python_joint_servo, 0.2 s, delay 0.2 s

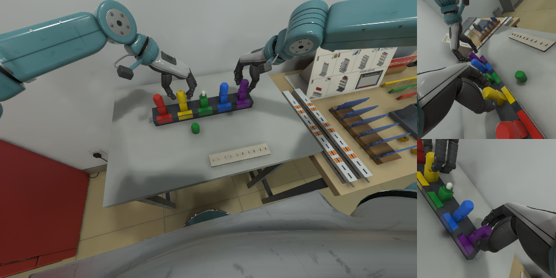R joints 132 58 -124 117 70 -48 50, 551 -240 93, -1 0 -100, 96 29 -1, 34, tips 15 22 125, 24 71 125, 6 71 125. L joints 105 19 -91 78 111 -60 -36, 553 -15 94, 1 2 -100, 0 100 2, 33, tips 15 -23 124, 24 -71 125, 6 -71 125. Torso joints 188. Base. Camera 186 -17 423, 48 -12 -87, -25 -97 0
right.servo_j([2.302, 1.016, -2.158, 2.041, 1.230, -0.843, 0.881])
right.gripper.move(0.034)
right.move_thumb(0.015, 0.022, 0.125)
right.move_index(0.024, 0.071, 0.125)
right.move_middle(0.006, 0.071, 0.125)
left.servo_j([1.838, 0.327, -1.584, 1.366, 1.938, -1.040, -0.630])
left.gripper.move(0.033)
left.move_thumb(0.015, -0.023, 0.124)
left.move_index(0.024, -0.071, 0.125)
left.move_middle(0.006, -0.071, 0.125)
torso.move(0.188)
base.move(0.000, 0.000, 0.000)

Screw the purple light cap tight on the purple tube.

right.servo_j([2.190, 1.042, -2.053, 1.805, 1.893, -0.756, -0.280])
right.move_index(0.024, 0.070, 0.125)
left.servo_j([2.035, 0.381, -1.840, 1.691, 1.461, -0.784, 0.492])
left.move_thumb(0.015, -0.022, 0.124)
torso.move(0.189)
